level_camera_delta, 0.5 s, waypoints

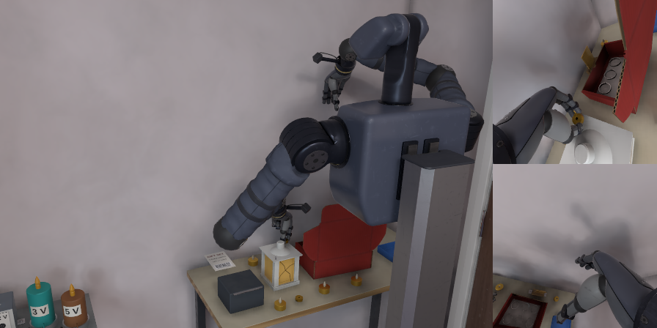R 297 343 1642, 0 100 0, -16 0 99, 96, tips 15 -12 123, 21 106 124, 4 106 125, -13 107 122, -28 104 102. L 140 806 1520, 0 100 0, -30 0 -95, 16, tips 14 -31 124, 24 -62 125, 6 -63 125, -10 -41 57, -21 -41 51. Camera 1721, 0 33 95, 100 0 0

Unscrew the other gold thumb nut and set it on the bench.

R500500500 L500500500500445500485t503482494i498508498m500510496r499500500l500499500
